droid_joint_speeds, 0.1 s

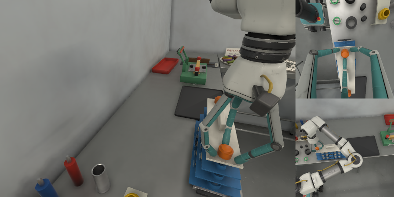R joints 94 71 -72 120 -83 104 -100, 411 -274 147, 0 0 -100, 87 -50 0, 39, tips 0 -26 199, 23 13 199, -22 13 199. Torso joints 262. Base. Camera 474 -6 414, 35 -78 -52, -92 -40 -2

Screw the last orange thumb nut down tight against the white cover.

[-0.10, -0.02, 0.13, -0.02, -0.02, 0.04, -2.04, 0.78, 0.000, 0.000, 0.000, 0.000, 0.000, 0.000, 0.000, 0.000, 0.000, 0.000, 0.000, 0.000, 0.00]
